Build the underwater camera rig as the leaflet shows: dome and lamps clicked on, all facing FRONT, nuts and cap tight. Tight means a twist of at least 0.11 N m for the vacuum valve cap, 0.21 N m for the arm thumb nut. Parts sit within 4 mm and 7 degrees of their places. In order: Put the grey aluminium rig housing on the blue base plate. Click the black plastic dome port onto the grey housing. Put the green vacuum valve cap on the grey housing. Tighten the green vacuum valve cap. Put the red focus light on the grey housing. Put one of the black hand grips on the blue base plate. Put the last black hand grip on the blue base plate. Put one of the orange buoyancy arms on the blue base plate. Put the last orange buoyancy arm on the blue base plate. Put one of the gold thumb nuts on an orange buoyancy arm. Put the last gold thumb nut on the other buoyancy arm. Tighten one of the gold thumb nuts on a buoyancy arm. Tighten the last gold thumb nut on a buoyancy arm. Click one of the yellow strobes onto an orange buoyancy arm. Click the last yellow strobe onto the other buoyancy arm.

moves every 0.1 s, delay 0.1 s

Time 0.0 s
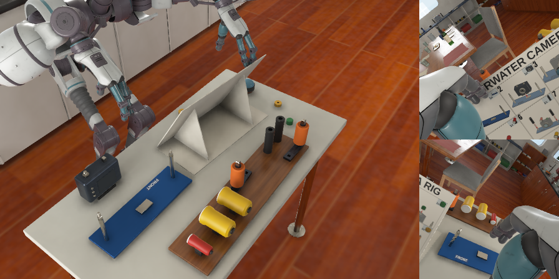C544 R430693491500600500569500428119t521486652i530630654m506630655e311689485 L523703571500600500431500572119t522514652i530370654m506370654e547694687

hold
R500499500 L500499500
R500495500e502500500 L500495500e500502497
R500490501e504498499 L499490500e499502495
R500486501e504494500 L499486500e499498495
R499483501e503490501 L500483501e498493496
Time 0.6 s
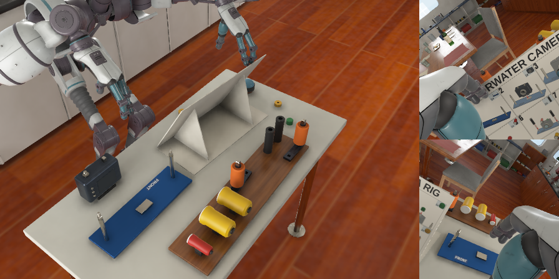C544 R430691491500600499569500428119t521486652i530630654m506630655e312689485 L523702571500600500431500572119t522514652i530370654m506370654e546694686

R499479500e503486501 L500479501e498489496
R500475500e504483501 L500474500e497486495
R500473500e505481501 L499473500e498485493
R500471500e505480501 L500472500e498484494
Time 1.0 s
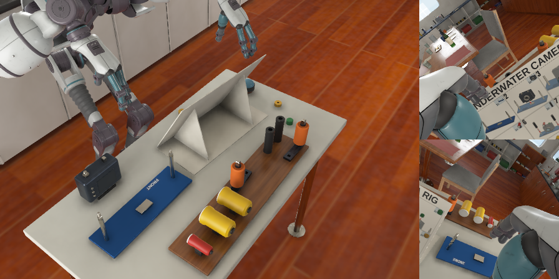C544 R430682492500600500569500428119t521486652i530630654m506630655e314683485 L523692571500600500431500572119t522514652i530370654m506370654e546690684

R500474500e503480501 L500474500e498483495
R500478500499500500500e502482501 L500478499e498484497
R500479500e501482501 L500479500e498484498
R500480500e501483501 L500480500e498484499
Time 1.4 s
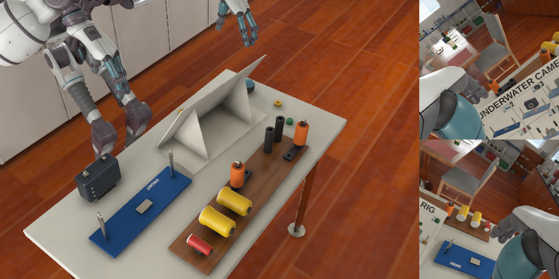C544 R430671492500600499569499428119t521486652i530630654m506630655e315675486 L523682571500600500431500572119t522514652i530370654m506370654e545684682

R500480500e501482501 L500480500499500499500e497483499
R501478500e501481501 L500478500e498483499
R500480500e501482501 L500480500e498484498
R500482500e501485501 L500482500e498486498
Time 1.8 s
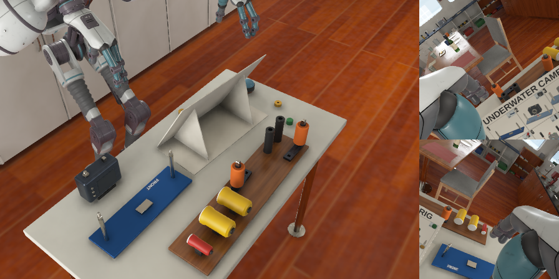C544 R430663492500600499569499428119t521486652i530630654m506630655e316668486 L523673571501600499431501572119t522514652i530370654m506370654e544677682

R500482500e500483502 L500481499e498484498
R500479500e500481502 L500479500e498482498
R500480500e499482502 L500481500e498483499
R500478500e500481502 L500478501e498482498
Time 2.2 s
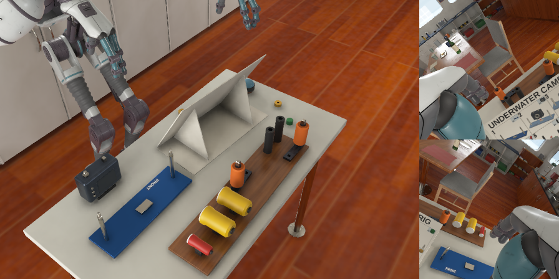C544 R430655492500600499569499428119t521486652i530630654m506630655e316661487 L523665571501600499431501572119t522514652i530370654m506370654e543670681

R500479500500500499500e499481502 L500479500e497482499
R500478500e499480502 L500478500e497481499
R500478500e499479503 L500478500e497480500
R499477500e499477503 L500477500e497479500
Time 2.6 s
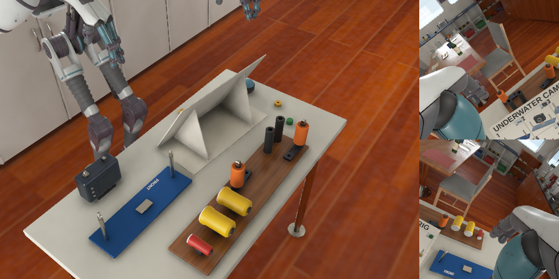C544 R430648492501600499569499428119t521486652i530630654m506630655e316653488 L523658571501600499431501572119t522514652i530370654m506370654e542663680

R499478501e499478503 L500479501e496480501
R500478501e499477503 L499478501e496479501
R500476501e499476504 L499477500e496479501
R500477500e498476504 L499476500e495478501
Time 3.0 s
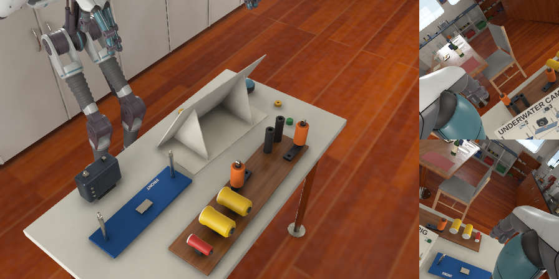C544 R430637492501600499569498428119t521486652i530630654m506630655e316644489 L523648571501600499431501572119t522514652i530370654m506370654e541655681

R499478500499500500500e497475505 L500477500e494478503
R499477500e496474506 L500476500e493476504
R499475501e496472507 L500475501e493476503
R500476500e496473507 L500476501e492477504
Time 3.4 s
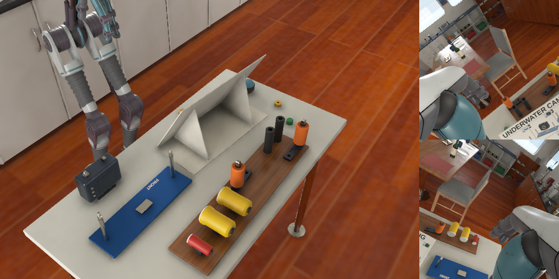C544 R430628492501600498569498428119t521486652i530630654m506630655e315634491 L523638571501600499431501572119t522514652i530370654m506370654e538646681

R500478500e495475508 L500479500e491478504
R500480500e495475509 L500480499e490478505
R501483500e494476510 L500483499e489480505
R501488499e494478511 L500488500e488483507
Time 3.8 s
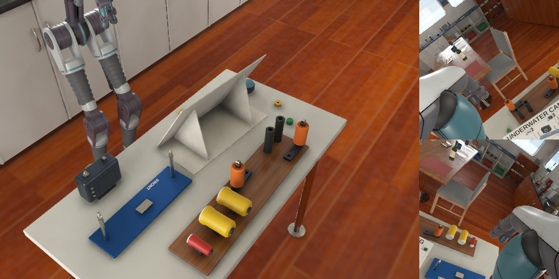C544 R430618492501600498569498428119t521486652i530630654m506630655e313623494 L523629571501600499431501572119t522514652i530370654m506370654e535636683

R501493499501500500500e496485509 L501494500e490490504
R501498499e498493505 L501498499500500500500e493497500
R501504499501500501500 L501505498501500501500e497505497
R502501498 L501502498e499504496
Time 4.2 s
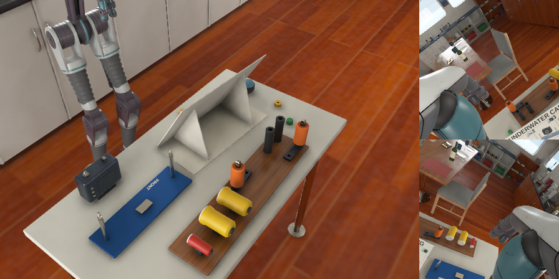C544 R430615492501600499569499428119t521486652i530630654m506630655e311617497 L523625571501600499431501572119t522514652i530370654m506370654e531632684

hold
R499498500
hold
hold
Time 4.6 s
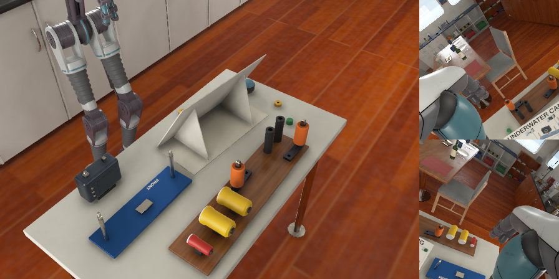C544 R431616491500600500569500428119t521486652i530630654m506630655e312617497 L524627570500600500431499572119t522514652i530370654m506370654e530633683

B501499500
B504495499
B509490498
B514484496
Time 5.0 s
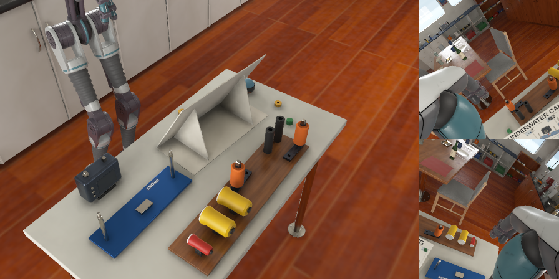C544 R430616491500600499569500428119t521486652i530630654m506630655e311617497 L523626570500600500431500572119t522514652i530370654m506370654e530633683

R499500496 B519478495
B524473493
B527469493
B530466492
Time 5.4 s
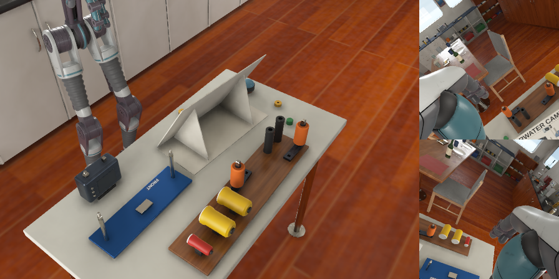C544 R427616480500600499568500427119t521486652i530630654m506630655e308617487 L521626558500600500432500573119t522514652i530370654m506370654e530633670

B532463492
B533462491
B534461491
B534460491
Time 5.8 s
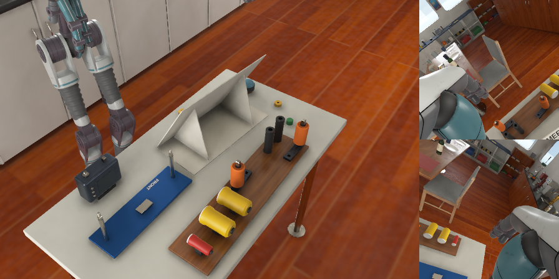C544 R421616459500600499567500426119t521486652i530630654m506630655e303617469 L517626535500600500434500575119t522514652i530370654m506370654e528633647

B534461491
B532463491
B530466492
B527469493
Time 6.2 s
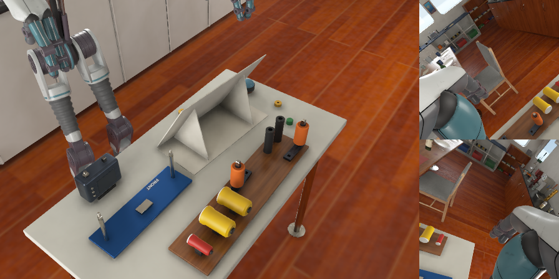C544 R414616436500600500565500424119t521486652i530630654m506630655e296617450 L512626510500600500436500576119t522514652i530370654m506370654e526633622

B524473494
B520478495
B515483496
B510488497
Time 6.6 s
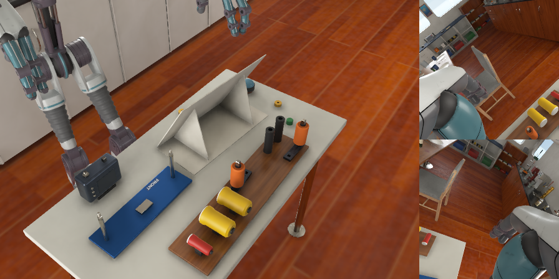C544 R409616420500600500563500423119t521486652i530630654m506630655e291617437 L508626492500600500437500578119t522514652i530370654m506370654e524633604

hold
hold
hold
hold
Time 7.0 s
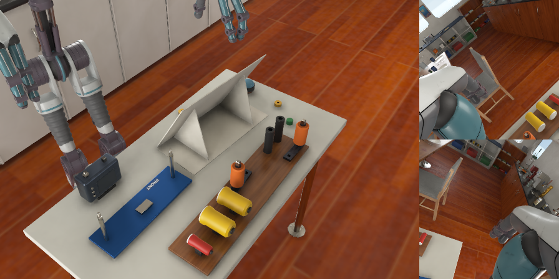C544 R407616416500600500563500422119t521486652i530630654m506630655e289617433 L506626487500600500437500578119t522514652i530370654m506370654e523633600

hold
hold
hold
hold
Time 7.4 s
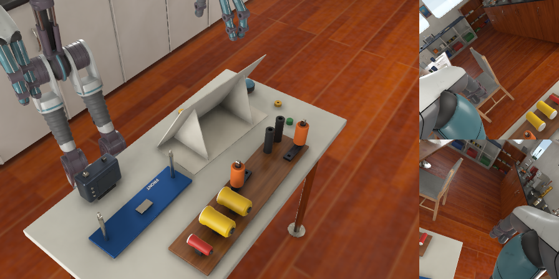C544 R407616417500600499563500422119t521486652i530630654m506630655e289617433 L507626489500600500437500578119t522514652i530370654m506370654e523633600

hold
hold
hold
hold
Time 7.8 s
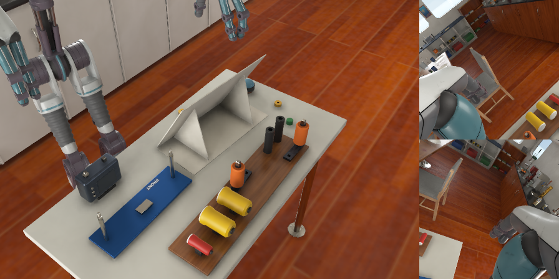C544 R407615417500600499563500422119t521486652i530630654m506630655e289617433 L506626488500600500437500578119t522514652i530370654m506370654e523633600

R501501500
R502501501502500499500
R504501503503501497500
R505502505505502496500
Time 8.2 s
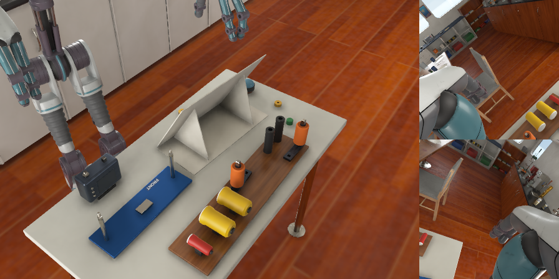C544 R408616417500600500563500422119t521486652i530630654m506630655e290617433 L506626488500600500437500578119t522514652i530370654m506370654e523633600

R507503507507502495500
R509503508509503493500
R511503509510503492500
R512504511512504491500e498505501
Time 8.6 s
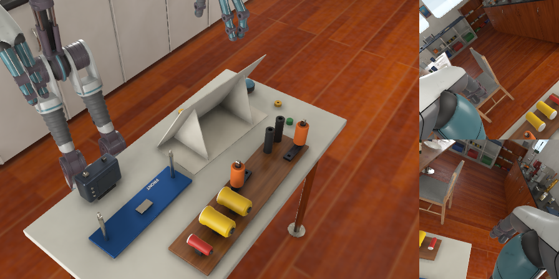C544 R411617420508599509561503421119t521486652i530630654m506630655e290619433 L507626488500600500437500578119t522514652i530370654m506370654e523633600

R513503513514505491500e498506501
R514501515517505490500e498507501
R515500516519506489500
R516500516521507488500
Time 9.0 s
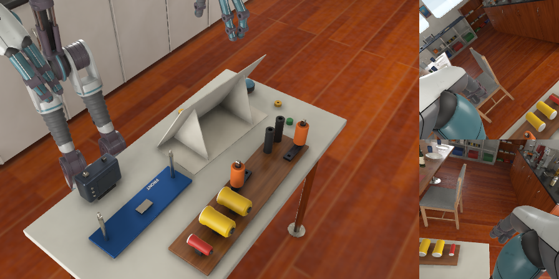C544 R417618426521594527557511418119t521486652i530630654m506630655e289621433 L506626488500600500437500578119t522514652i530370654m506370654e523633600

R517498516523508488500
R516495516526509488500
R516492516528510488500e496512502
R515489515531511488500e495511503
